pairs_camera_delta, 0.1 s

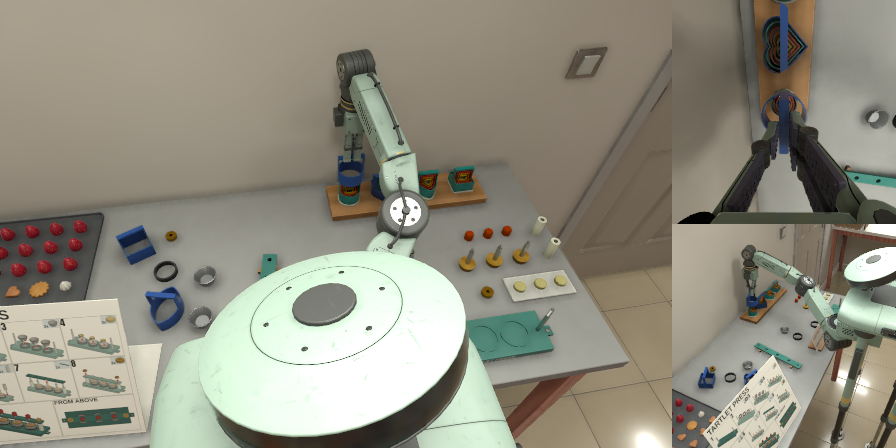R 40 -186 1181, -1 65 76, 17 75 -64, 12. Base. Camera 969, 1 -65 -76

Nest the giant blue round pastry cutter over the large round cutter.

position x=-1 y=+3 z=+3 rotation rx=+0.0 ry=+0.1 rz=+0.0 grip=-2 | base forward=+0 left=+0 turn_left=+0.0
